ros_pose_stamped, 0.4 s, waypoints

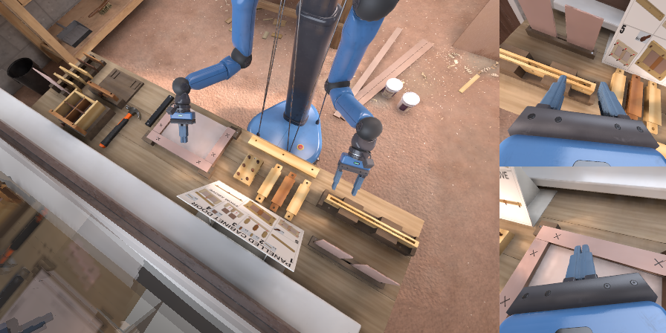R 591 -258 860, 71 34 -61, 45 -89 3, 2. L 471 419 927, 75 16 -64, 21 -98 0, 60. Base. Camera 797 289 1739, -26 -24 -93, -52 85 -7
right_pose: {position: {x: 0.5910, y: -0.2583, z: 0.8602}, orientation: {x: -0.873, y: -0.213, z: -0.431, w: 0.090}}
right_gripper: {position: 0.0019}
left_pose: {position: {x: 0.4706, y: 0.4195, z: 0.9273}, orientation: {x: -0.901, y: -0.096, z: -0.421, w: 0.046}}
left_gripper: {position: 0.0599}
base: {forward: 0.0000, left: 0.0000, turn_left: 0.000}

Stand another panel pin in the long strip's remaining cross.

right_pose: {position: {x: 0.6108, y: -0.2207, z: 0.8613}, orientation: {x: -0.865, y: -0.240, z: -0.428, w: 0.103}}
right_gripper: {position: 0.0001}
left_pose: {position: {x: 0.4707, y: 0.4194, z: 0.9273}, orientation: {x: -0.901, y: -0.096, z: -0.421, w: 0.046}}
